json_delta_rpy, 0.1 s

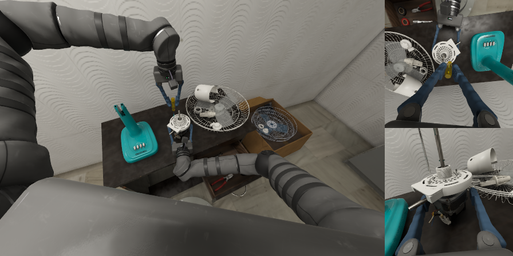R 501 148 345, 95 29 -12, 29 -96 -1, 110. L 502 167 538, -1 0 -100, -29 96 0, 14. Camera 92 12 941, 57 9 -81, 16 -99 0

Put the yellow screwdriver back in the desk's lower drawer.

{"right": {"position": {"x": -23.5, "y": -7.8, "z": 3.2}, "rotation": {"roll": 0.2, "pitch": 0.1, "yaw": 0.0}}, "left": {"position": {"x": -0.4, "y": 0.0, "z": 9.2}, "rotation": {"roll": 0.4, "pitch": 0.0, "yaw": 9.8}, "grip": 0.00}}
